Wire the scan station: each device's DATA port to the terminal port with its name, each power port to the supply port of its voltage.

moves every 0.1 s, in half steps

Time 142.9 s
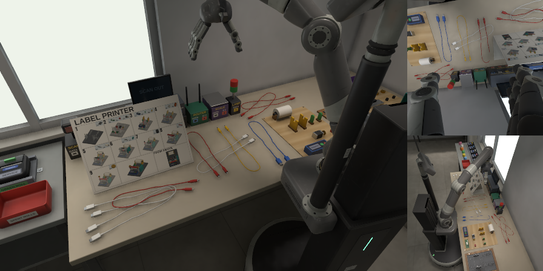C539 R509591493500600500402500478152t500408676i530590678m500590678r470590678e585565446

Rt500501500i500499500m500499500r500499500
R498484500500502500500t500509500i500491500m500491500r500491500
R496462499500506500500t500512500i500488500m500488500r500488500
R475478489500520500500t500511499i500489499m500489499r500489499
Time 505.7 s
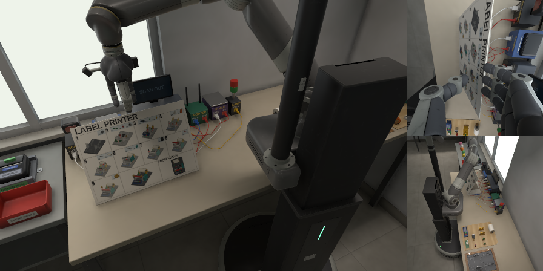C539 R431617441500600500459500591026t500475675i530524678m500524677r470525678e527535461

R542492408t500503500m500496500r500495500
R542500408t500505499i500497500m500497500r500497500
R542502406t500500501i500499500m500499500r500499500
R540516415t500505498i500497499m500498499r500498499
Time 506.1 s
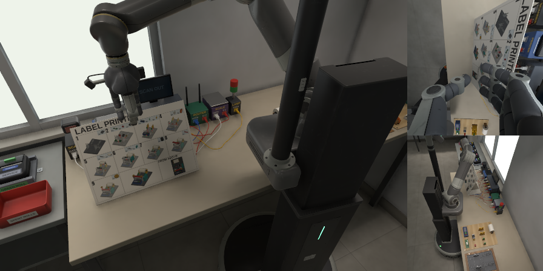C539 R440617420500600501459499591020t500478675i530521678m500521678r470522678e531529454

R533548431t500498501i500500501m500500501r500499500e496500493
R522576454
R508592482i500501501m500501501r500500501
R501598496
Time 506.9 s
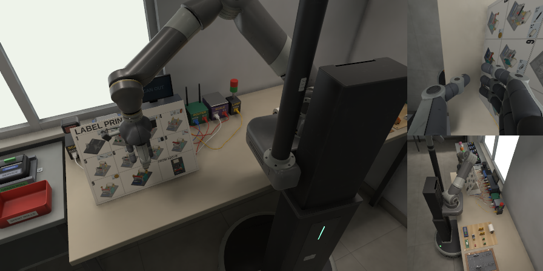C539 R444658412501600500459500591022t500476676i530521679m500522678r470522678e519540457

R500600500
R500596502
R498588511
R493566516
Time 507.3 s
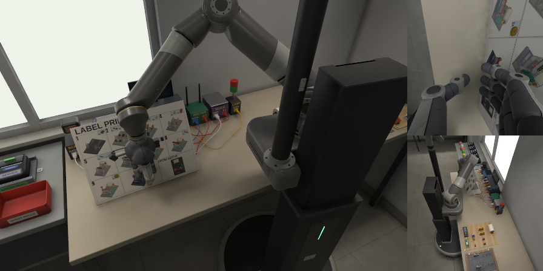C539 R444678413501600500459500591022t500476676i530521679m500522678r470521678e510550458

R492534520
R491510523
R491500523
R489498523
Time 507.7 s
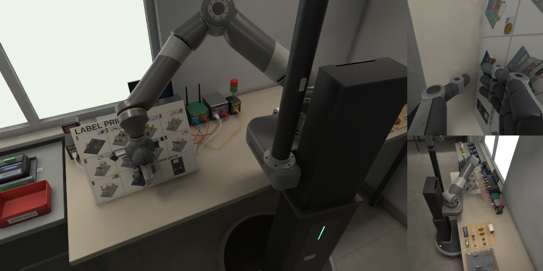C539 R442681418500600500459500591022t500476676i530521679m500522678r470521678e509553459

R489500525e502508518
R489500525
R489500525r500501500
R489500525m500501500
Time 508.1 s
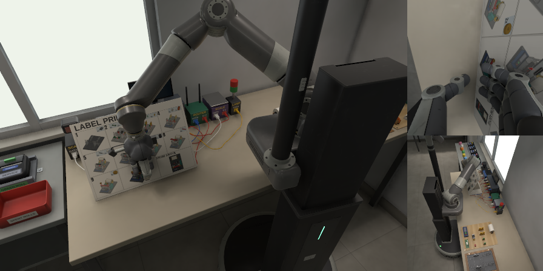C539 R439681423500600500459500591021t500476676i530521678m500521678r470520678e509554462

R489500525r500502500
R490502527
R490502527m500502500r500504501
R491502523
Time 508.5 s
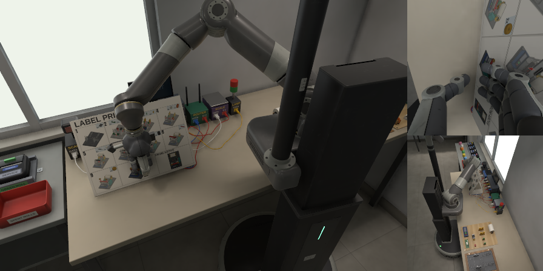C539 R437681428500600501459500591020t500476676i530521678m500519677r470518677e509555464

R493502514r500506501
Ri500501499m500504501r500507502
Rr500508502
R499502506i500501500m500505501
R503500497r500509502
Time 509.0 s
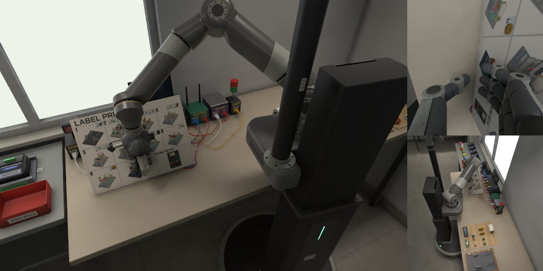C539 R437681428500600501459499591021t500476676i530522678m500520678r470519677e509555464

R513496476m500505501
R519488459t500492500i500507500m500512501r500516501
R522478452t500484500i500516500m500516500r500520500
R521462456t500482500i500517500m500515500r500515499
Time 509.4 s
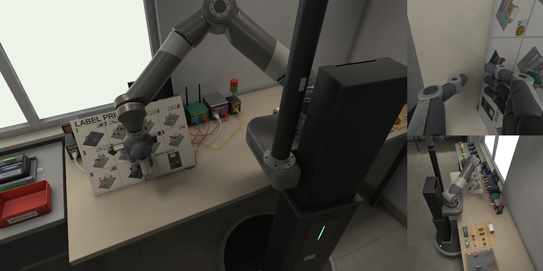C539 R440677420500600501459499591043t500467676i530531678m500534678r470537679e510552461

R515438468r500507499e522468491
R511422477i500506500
R509416484r500499500
R509414484
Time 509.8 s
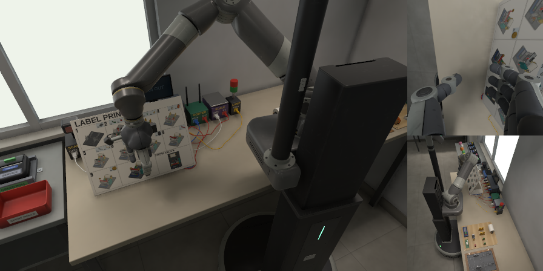C539 R443660415499600500459499591059t500458676i530540678m500540678r470541678e516543458

R509414484
R507432486
R503466493
hold
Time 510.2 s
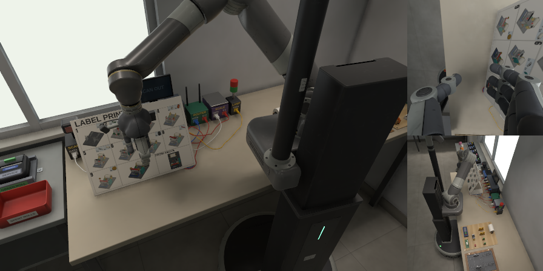C539 R444648413500600500459500591060t500457676i530540678m500540678r470540678e522537456

hold
hold
hold
hold
R502502500
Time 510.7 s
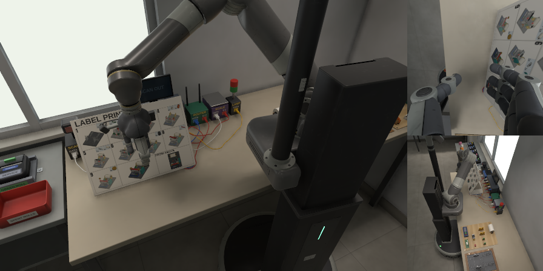C539 R444649413500600500459500591060t500457676i530540678m500540678r470540678e522537456

R502502500
hold
hold
hold
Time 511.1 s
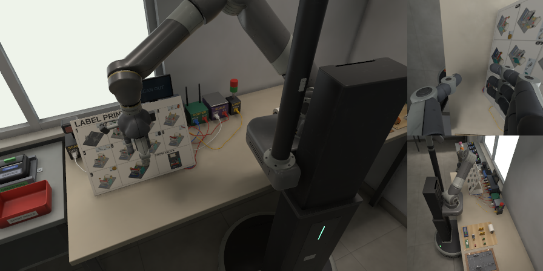C539 R444649413500600500459500591060t500457676i530540678m500540678r470540678e522537456

hold
hold
hold
hold
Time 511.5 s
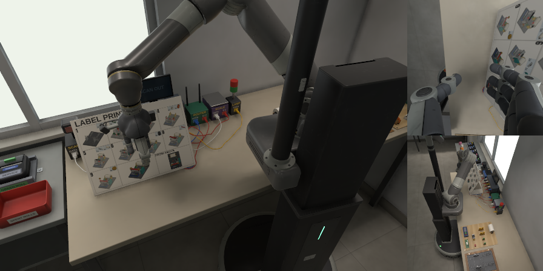C539 R444649413500600500459500591060t500457676i530540678m500540678r470540678e522537456

done
